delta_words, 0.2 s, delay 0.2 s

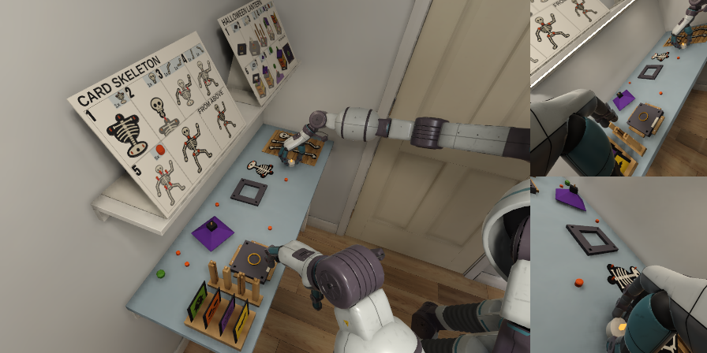R 161 931 1097, 0 100 -1, -99 0 -15, 29, tips 21 31 153, 30 80 154, 6 81 154. L 96 663 338, 0 100 0, 63 0 -77, 119, tips 21 14 152, 30 -130 154, 6 -130 154. Base. Camera 958, 2 69 73, 100 -3 0

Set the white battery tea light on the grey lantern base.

R left 13 up 19 near 46 ccw 1 close 15t501507499i500495499m500497499 L right 0i500500500m500500500 B500500500
